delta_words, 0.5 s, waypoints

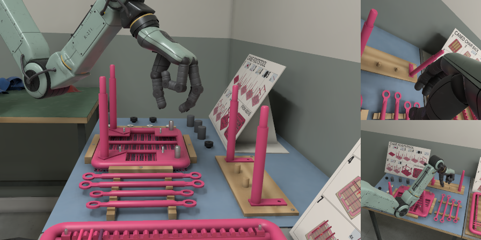R -9 171 765, -3 99 -10, 93 0 -37, 36, tips 20 29 148, 31 84 150, 8 84 150, -13 49 79. Base. Camera 372, 1 27 96, 100 -3 0

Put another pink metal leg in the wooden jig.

R right 129 up 56 near 74 tipaway 3 cw 23 tipright 2 close 1t500500500m500500500r500500500 B500500500
